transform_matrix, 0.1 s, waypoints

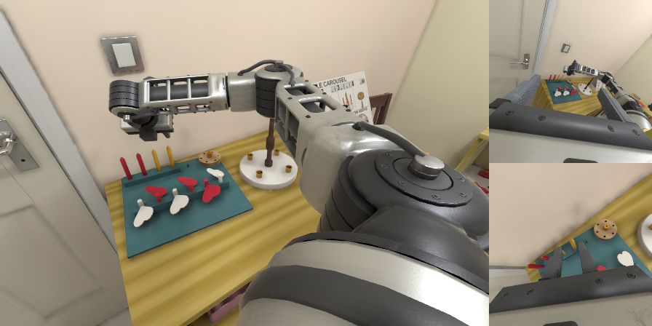R 586 -406 183, 43 -53 -73, -77 -64 0, 30. L 345 166 500, 45 -88 -17, -86 -48 20, 110. Base. Head -58 37. Camera 87 -74 486, 43 -68 -60, -84 -54 0
right matrix: 0.465 -0.772 0.434 0.586 -0.566 -0.636 -0.525 -0.406 0.681 -0.001 -0.732 0.183; gripper: 0.030
left matrix: 0.257 -0.856 0.449 0.345 -0.057 -0.478 -0.877 0.166 0.965 0.200 -0.171 0.500; gripper: 0.110
base: 0.000 0.000 0.000
head: -1.006 0.639

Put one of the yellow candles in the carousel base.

right matrix: 0.460 -0.780 0.423 0.597 -0.581 -0.625 -0.521 -0.423 0.671 -0.006 -0.741 0.153
left matrix: 0.257 -0.856 0.449 0.345 -0.057 -0.478 -0.877 0.165 0.965 0.200 -0.172 0.499
head: -0.989 0.635
